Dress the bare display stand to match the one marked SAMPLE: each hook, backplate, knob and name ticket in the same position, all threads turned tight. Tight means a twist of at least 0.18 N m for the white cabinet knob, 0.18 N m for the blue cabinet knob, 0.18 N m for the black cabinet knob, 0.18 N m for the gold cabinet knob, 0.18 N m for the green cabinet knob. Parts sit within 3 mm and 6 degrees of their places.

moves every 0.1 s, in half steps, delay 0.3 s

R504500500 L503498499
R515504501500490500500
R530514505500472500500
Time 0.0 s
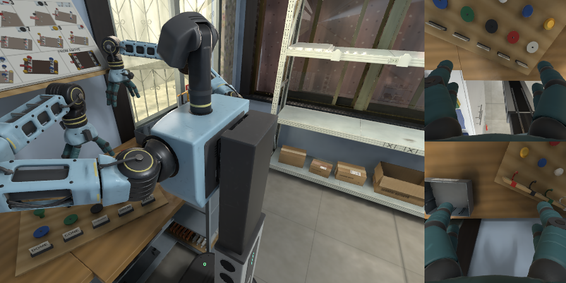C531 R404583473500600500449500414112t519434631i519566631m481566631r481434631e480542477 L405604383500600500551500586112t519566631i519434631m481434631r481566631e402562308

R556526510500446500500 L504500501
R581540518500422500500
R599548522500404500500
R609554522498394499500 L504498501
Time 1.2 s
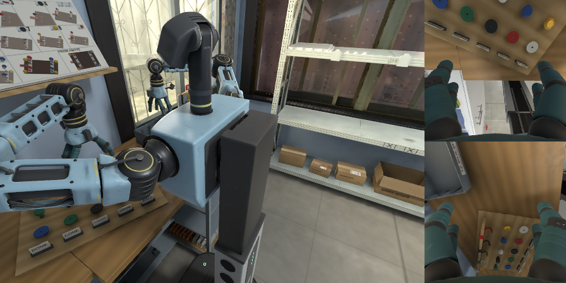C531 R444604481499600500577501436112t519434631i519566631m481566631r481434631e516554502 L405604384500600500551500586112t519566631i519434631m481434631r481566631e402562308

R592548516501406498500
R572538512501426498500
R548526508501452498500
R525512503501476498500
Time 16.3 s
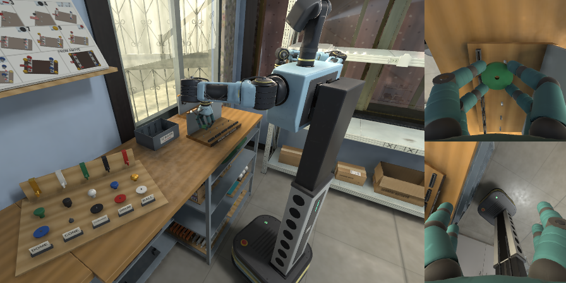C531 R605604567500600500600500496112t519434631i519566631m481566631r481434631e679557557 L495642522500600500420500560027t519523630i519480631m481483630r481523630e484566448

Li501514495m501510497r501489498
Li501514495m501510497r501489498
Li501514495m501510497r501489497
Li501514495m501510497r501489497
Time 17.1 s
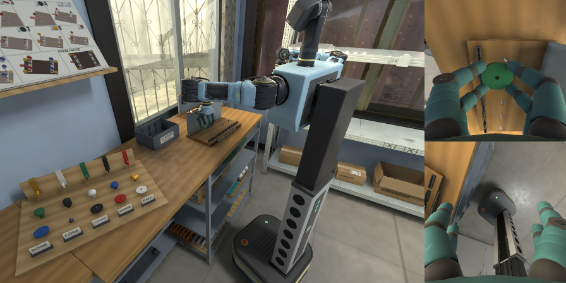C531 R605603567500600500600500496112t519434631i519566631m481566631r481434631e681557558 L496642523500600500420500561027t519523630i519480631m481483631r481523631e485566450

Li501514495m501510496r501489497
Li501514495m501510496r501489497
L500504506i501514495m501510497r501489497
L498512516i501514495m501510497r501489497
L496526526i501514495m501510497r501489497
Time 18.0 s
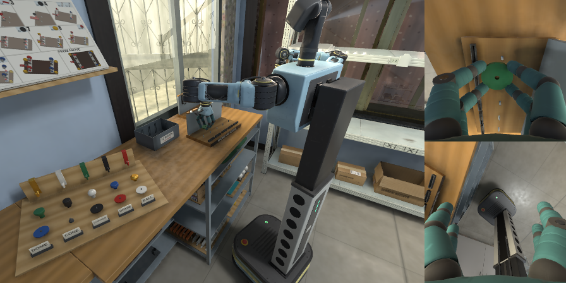C531 R605603567500600500600500496112t519434631i519566631m481566631r481434631e681557558 L495645526500600500420500561027t519523630i519480631m481483631r481523630e486567452

Li502514495m502510497r502489497
Li502514495m502510497r502489497
Li502514495m502510497r502489497
Li502514495m502510496r502489497
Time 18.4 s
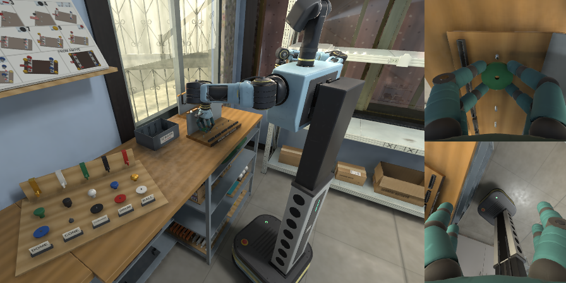C531 R605603567500600500600500496112t519434631i519566631m481566631r481434631e681557558 L495652530500600500420500561027t519523630i519480631m481483630r481523630e489571457

L499500497i502514495m502510496r502489497
L495508492i502514495m502510496r502489497
L489518483i502514495m502510497r502489497
L486528480i502514495m502510497r502489497
L486530480i502514495m502510497r502489497
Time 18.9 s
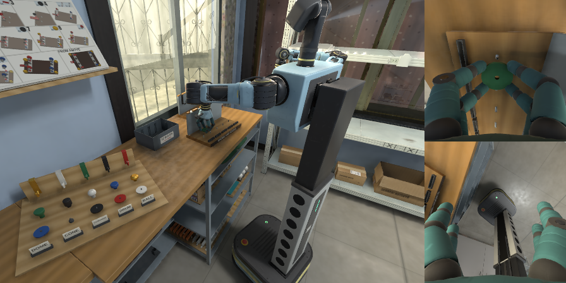C531 R605603567500600500600500496112t519434631i519566631m481566631r481434631e681557558 L495652530500600500420500561027t519523630i519480631m481483630r481523630e489572457

L490526486i502514495m502510497r502489497
L496522492i502514495m502510497r502489497
L500518496i502514495m502510496r502489497
L501516498499500502500i502514495m502510496r502489497
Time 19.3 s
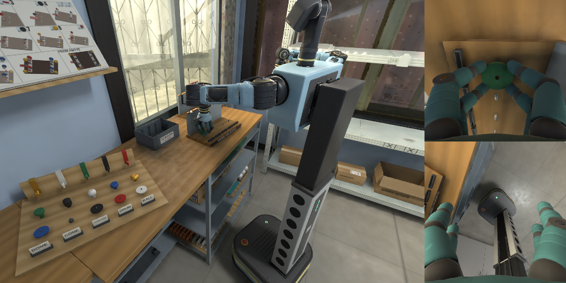C531 R605603567500600500600500496112t519434631i519566631m481566631r481434631e681557558 L492656527500600500420500561027t519523630i519480631m481483631r481523630e488573456

L501510498i502514494m502510496r502489497
Li502514495m502510497r502489497
Li502514495m502510497r502489497
Li502514495m502510497r502489497
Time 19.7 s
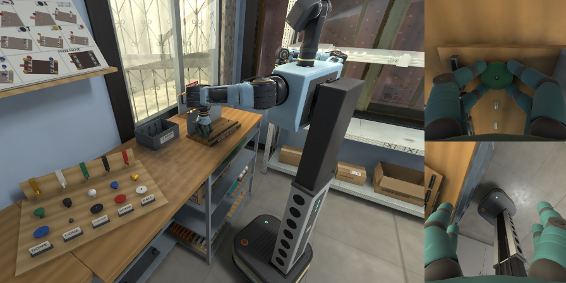C531 R605603567500600500600500496112t519434631i519566631m481566631r481434631e681557558 L492660527500600500420500561027t519523630i519480631m481483631r481523630e488575456

Li502514495m502510496r502489497
Lt499494499i502512496m502508497r502490498
Lt500497500i501505499m501504499r501496499
L501498498500502500500t500501500i500499500m500499500r500501500
Lt500502500i500497500m500497500r500502500
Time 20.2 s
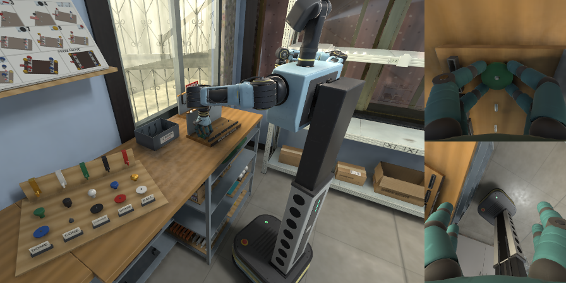C531 R605603567500600500600500496112t519434631i519566631m481566631r481434631e681557558 L492661527499600500420500561027t519523630i519481631m481483631r481523630e489576456

Lt500503500i500496500m500496500r500503500
hold
hold
L500482496i500497500m500494500
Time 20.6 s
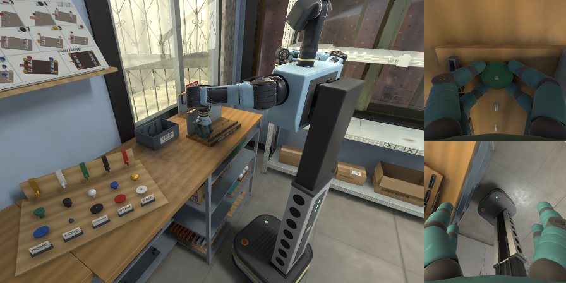C531 R605603567500600500600500496112t519434631i519566631m481566631r481434631e681557558 L492661527500600500421500561031t519525631i519478631m481481631r481525631e489576456

L500460496i500497500m500494500
L494430487
L485410473500502500500
L465424440501504498500i500499500
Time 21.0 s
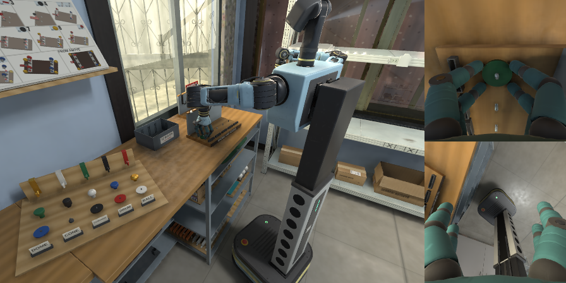C531 R605603567500600500600500496112t519434631i519566631m481566631r481434631e681557558 L492660527499600500421500561035t519527631i519475631m481478631r481527631e489575456

L444454404499508497500
L429482377499510497500
L422496368498510499500t499501500e481486380
L420500365498510499500e491484383
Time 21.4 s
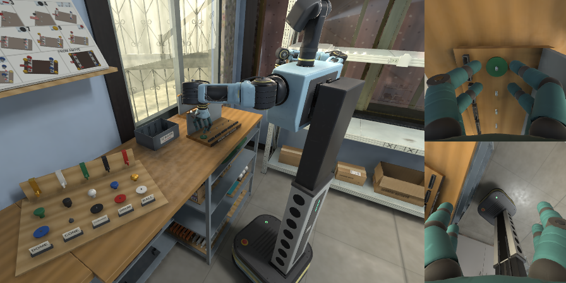C531 R605604567500600500600500496112t519434631i519566631m481566631r481434631e681557558 L489647522499600500422499562038t519527631i519473631m481473631r481527631e485569449

L422500366498510499500
L424500367498510499500
L424500367498510499500
L424500367498510499500
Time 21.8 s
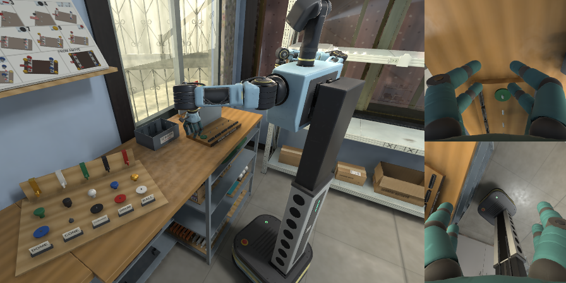C531 R605603567500600500600500496112t519434631i519566631m481566631r481434631e681557558 L476645500500600501426499567039t519528631i519473631m481473631r481527631e481566427

L424500367498510499500
L424500367498510499500
L423500369499510502500
L423500369499510502500
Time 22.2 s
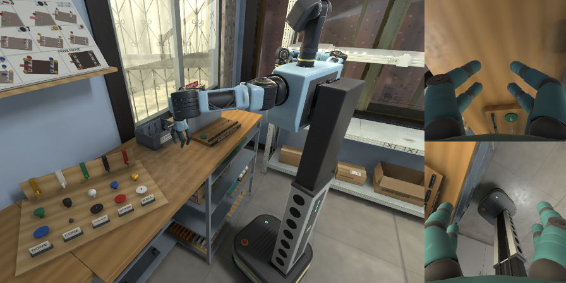C531 R605603567500600500600500496112t519434631i519566631m481566631r481434631e681557558 L462644477500600501430500571039t518528631i519473631m481473631r481527631e483565407

L425500369499510502500
L425500369498510499500
L425500371497510501500
L427498376499510502500
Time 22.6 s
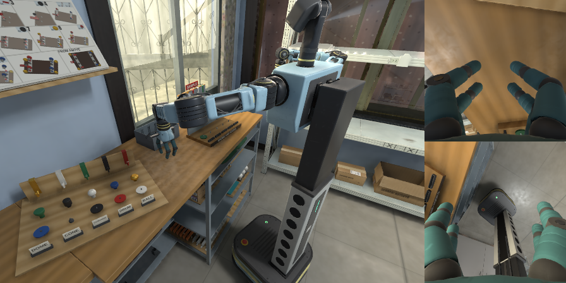C531 R605603567500600500600500496112t519434631i519566631m481566631r481434631e681557558 L448645453500600501435500576039t518528631i519473631m481473631r481527631e489565393

L432498385499508502500
L445498402499506502500
L459498427497506501500
L476498457
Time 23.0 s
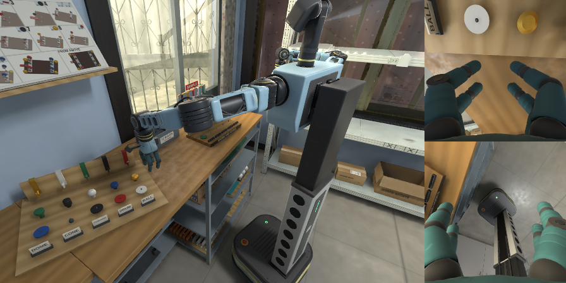C531 R605603567500600500600500496112t519434631i519566631m481566631r481434631e681557558 L434645430501600501440500580039t518528631i519473631m481473631r481527631e493565387

hold
L500498496499500502500
hold
hold
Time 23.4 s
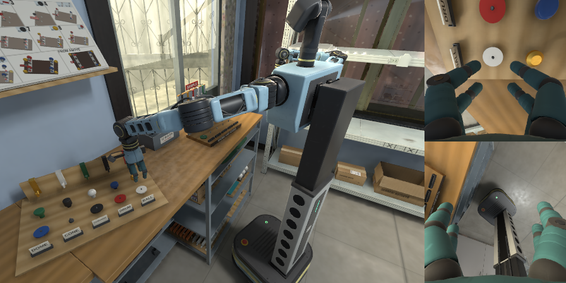C531 R605603567500600500600500496112t519434631i519566631m481566631r481434631e681557558 L426645415501600500443500582039t518528631i519473631m481473631r481527631e493565388

hold
hold
hold
hold
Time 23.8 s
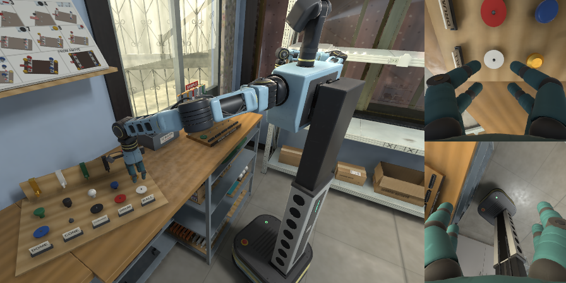C531 R605603567500600500600500496112t519434631i519566631m481566631r481434631e681557558 L425645414500600500443500582039t518528631i519473631m481473631r481527631e493565388

L506522500
L509548499
L510574497
L510588497500498500500
L507580498e481514533
L504560500
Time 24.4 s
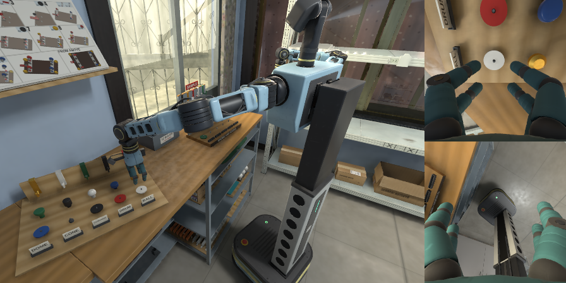C531 R605603567500600500600500496112t519434631i519566631m481566631r481434631e681557558 L426649415500600500443500582039t518528631i519473631m481473631r481527631e492566388

L503530499
hold
hold
L503498499
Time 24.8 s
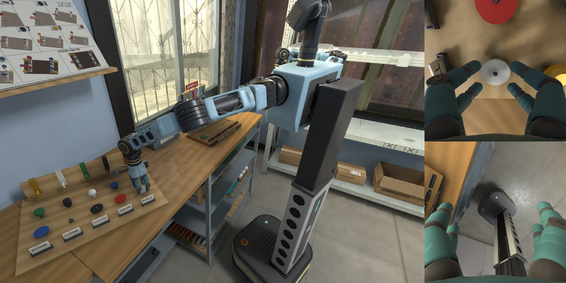C531 R605603567500600500600500496112t519434631i519566631m481566631r481434631e681557558 L427663414501600500442501582039t518528631i519473631m481473631r481527631e489568394

hold
Lt500495500i500505500m500505500r500496500
hold
Li500505500r500496500
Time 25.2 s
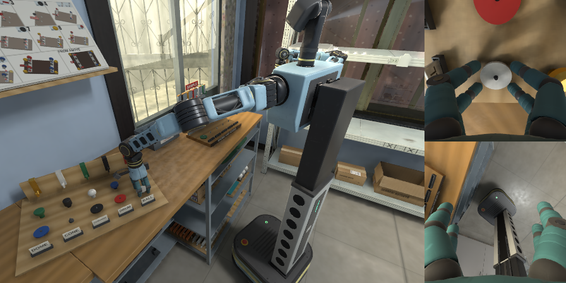C531 R605603567500600500600500496112t519434631i519566631m481566631r481434631e681557558 L427665414501600500442500582039t518528631i519473631m481473631r481527631e489569395

Lt500496500i500505500m500504500r500496500
Lt500501500i500501500m500504500r500496500
Lt500501500i500499500m500505500r500499500
Lt500497499i500505498m500504499r500496499
Lt500493498i500511497m500509497r500491497
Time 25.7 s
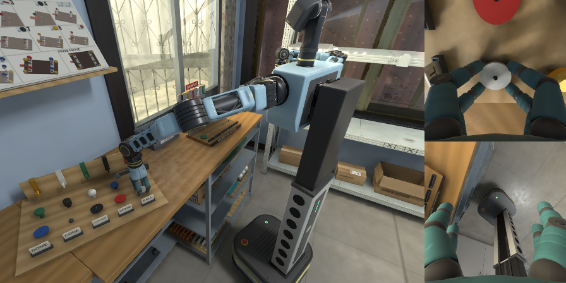C531 R605603567500600500600500496112t519434631i519566631m481566631r481434631e681557558 L427665414501600500442500582030t518523631i519477631m481478631r481523631e489569395

L502496501
L502480501
L502460501
L506430502
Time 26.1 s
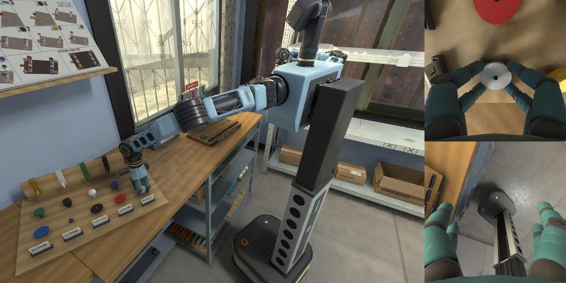C531 R605603567500600500600500496112t519434631i519566631m481566631r481434631e681557558 L427665414501600500442500582029t518523631i519478631m481480631r481522631e489569395

L514408514t500494499r500491498
L537418550500496500500t500493498i500511497m500510497r500490497
L562442590500494500500t500492498i500512496m500511496r500488496
L581468620500492500500i500513496m500512496
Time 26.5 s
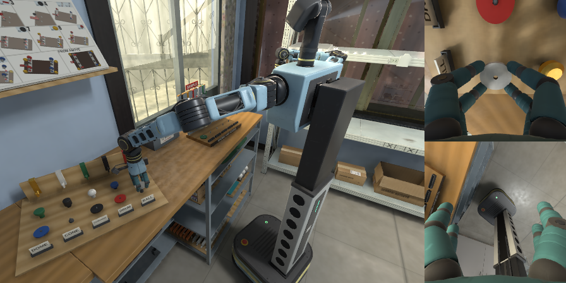C531 R605603567500600500600500496112t519434631i519566631m481566631r481434631e681557558 L427656415500600500442500582028t518523630i519478631m481480631r481522631e490567392

L587482631500492500500t500492498
L590490634501490498500
L592494635501490498500r500489497
L592496635501490498500
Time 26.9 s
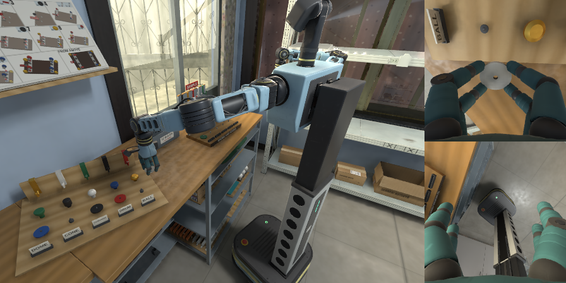C531 R605603567500600500600500496112t519434631i519566631m481566631r481434631e681557558 L437647431499600500439500579028t519522630i519478631m481480630r481521630e494565386

L593496633501492498500e464500561
L593494633503492499500e464500574
L591492633503490499500e463496587
L591494633503490499500
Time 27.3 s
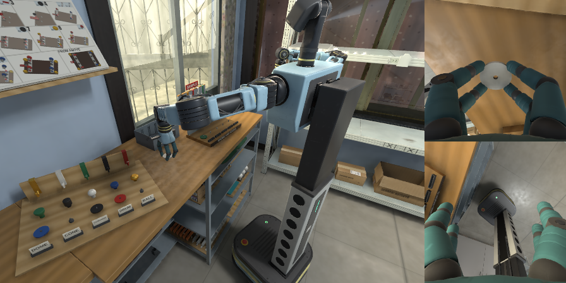C531 R605603567500600500600500496112t519434631i519566631m481566631r481434631e681557558 L453646455499600499434500576028t519522630i519478631m481480630r481521630e490565391

L591494633501490498500
L591494633501492498500
L591494633500492500500
L589494632502492501500e497504627
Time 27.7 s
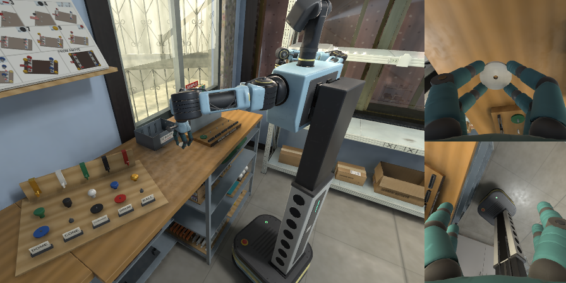C531 R605603567500600500600500496112t519434631i519566631m481566631r481434631e681557558 L469645480499600500430500571028t519522630i519478631m481481630r481521630e484565406

L591494633502490501500e509504634
L589492632503490499500e521504632
L590492630503492499500i500514496m500510497e534508632
L585494626502492501500
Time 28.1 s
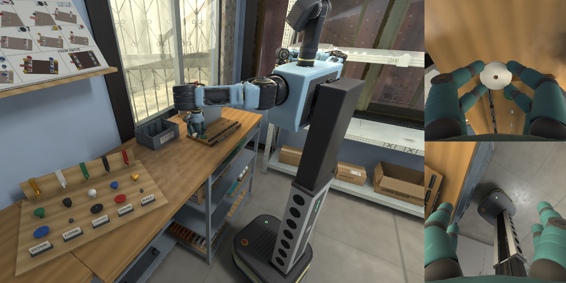C531 R605603567500600500600500496112t519434631i519566631m481566631r481434631e681557558 L485644504499600499426500568028t519522630i519478631m481481630r481520630e481566428

L580494618502492501500
L565494595
L549496568504496500500
L527498536
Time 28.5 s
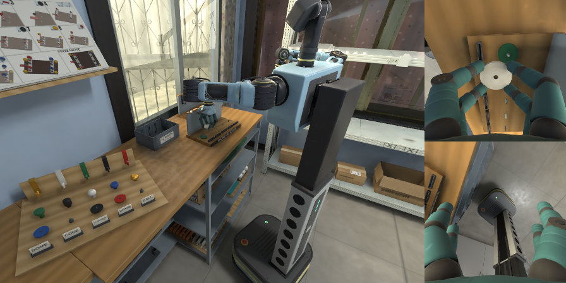C531 R605603567500600500600500496112t519434631i519566631m481566631r481434631e681557558 L500643528499600499423500563028t519522630i519478631m481481630r481520630e486567453

hold
L500498500502498501500t499493499i501512497m501508498r501492498
Lt499494499i501510498m501505499r501494499
Li501510497m501506498r501494498
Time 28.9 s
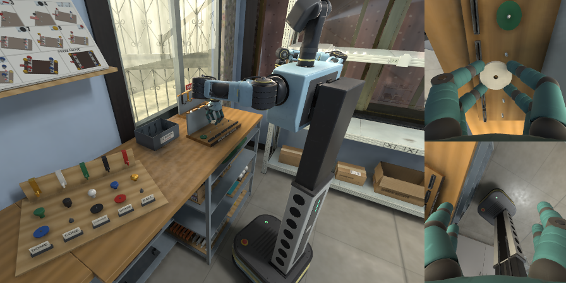C531 R605604567500600500600500496112t519434631i519566631m481566631r481434631e681557558 L509643540500600500421500561028t519522630i519478631m481481630r481520630e494569466

L497500501i501510497m501506498r501493498
L488514510i501510497m501506498r501493498
L480530520
L479546522
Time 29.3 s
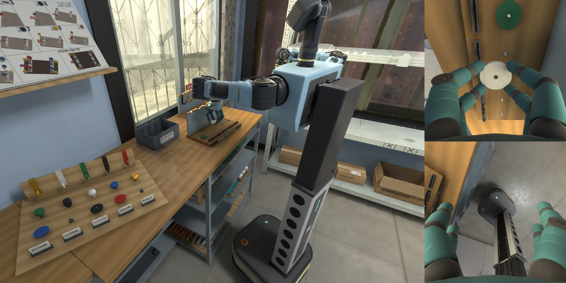C531 R605603567500600500600500496112t519434631i519566631m481566631r481434631e681557558 L508643540499600500421500561028t519523631i519478631m481480631r481521631e494569467

L484550515t500493498i501512496m501508498r501492498
L491536507i501513495m501509497r501491497
Lt500491497i501514495m501510497r501489497
Li501514496m501510497r501489497
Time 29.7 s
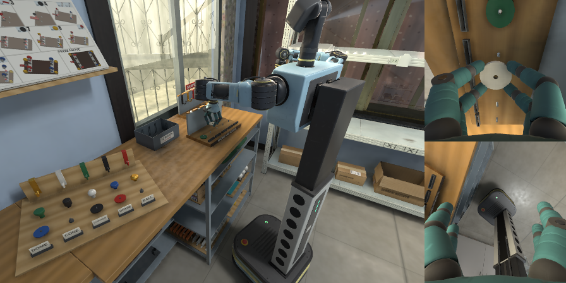C531 R605603567500600500600500496112t519434631i519566631m481566631r481434631e681557558 L505648544500600499421500561028t519523631i519478631m481480631r481521631e497572470

Lt499494498i501510497m501505498r501494498
Li501510497m501506498r501494498
L499500497501500498500i501510497m501506499r501494499
Li501510497m501506499r501494499
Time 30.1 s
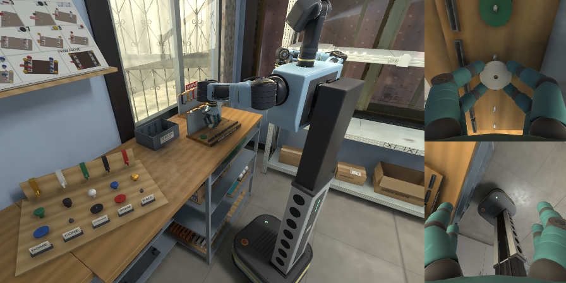C531 R605603567500600500600500496112t519434631i519566631m481566631r481434631e681557558 L505652544499600500421500561028t519522631i519478631m481481630r481520630e498574471

L496506492i501510497m501506498r501494498
L492516486i501510497m501506498r501493498
L490526481i501510497m501506498r501493498
L488530481i501510497m501506498r501494498
L491528484i501510497m501506498r501494498
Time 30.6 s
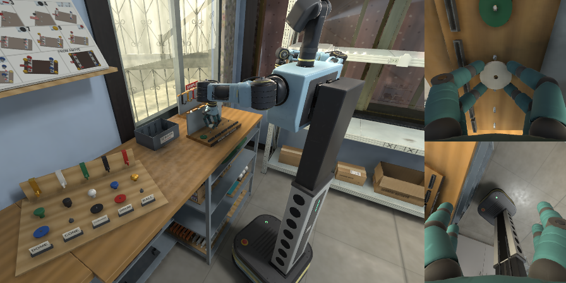C531 R605603567500600500600500496112t519434631i519566631m481566631r481434631e681557558 L504652544500600500421500561028t519523631i519478631m481480631r481521631e498574471

L495522490i501510497m501506498r501494498
L500518496i501510497m501506498r501494498
L501516498i501510497m501506498r501494498
L501512498i501510497m501506498r501494498
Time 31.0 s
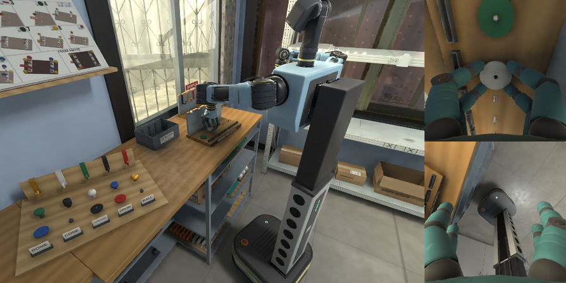C531 R605603567500600500600500496112t519434631i519566631m481566631r481434631e681557558 L502658542500600500421500561028t519522630i519478631m481480631r481521631e497577469

Li501510497m501506498r501494498
Li501510497m501506499r501494499
Li501510497m501506499r501494499
Li501510497m501506498r501494499
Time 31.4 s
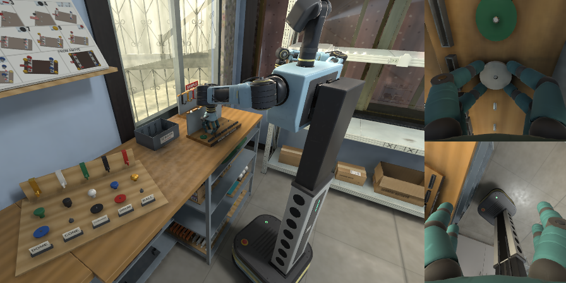C531 R605603567500600500600500496112t519434631i519566631m481566631r481434631e681557558 L502661541500600500421500561028t519522630i519478631m481480631r481521630e498578469

Li501510497m501507498r501494498
L499500497501502498500t500497499i501505498m501503499r501497499
Lt500499500i500500501m500499500r500500499
Lt500502500i500498500m500498500r500502500
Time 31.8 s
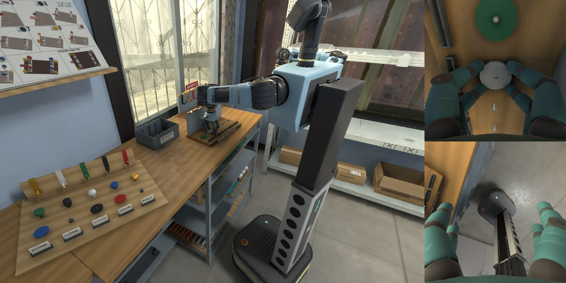C531 R605603567500600500600500496112t519434631i519566631m481566631r481434631e681557558 L502661541500600500421500561028t519522630i519478631m481480631r481521631e498579470

Lt500504500i500496500m500496500r500504500
L501500496t500504500
Lr500503500
L500488496i500498500
